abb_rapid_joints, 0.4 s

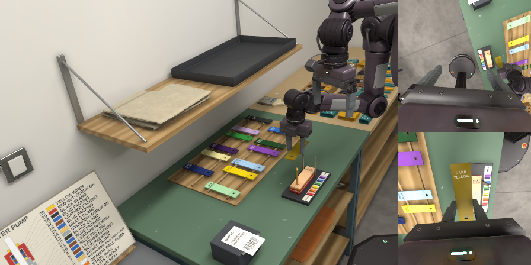R joints -1 -2 8 113 -5 -111 150, 426 -263 149, 0 0 -100, -46 89 0, 39. L joints 131 2 -116 75 -78 45 158, 512 -5 446, 0 0 -100, 0 -100 0, 110. Torso joints 866. Base. Camera 1224 687 909, -35 -81 -47, -88 45 -13
T_ROB_R: MoveAbsJ [-1.2,-2.0,8.0,112.9,-5.3,-111.4,149.6], vmax, fine, tool0;
T_ROB_R: g_MoveTo 38.8;
T_ROB_L: MoveAbsJ [130.7,1.5,-116.5,75.1,-78.2,45.3,158.5], vmax, fine, tool0;
T_ROB_L: g_MoveTo 110.0;
Set_torso [866.4];
Set_base [0.0,0.0,0.0];

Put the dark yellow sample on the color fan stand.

T_ROB_R: MoveAbsJ [0.4,-0.5,-1.6,109.6,-1.4,-110.0,157.8], vmax, fine, tool0;
T_ROB_R: g_MoveTo 29.2;
T_ROB_L: MoveAbsJ [130.7,1.5,-116.4,75.1,-78.3,45.4,158.5], vmax, fine, tool0;
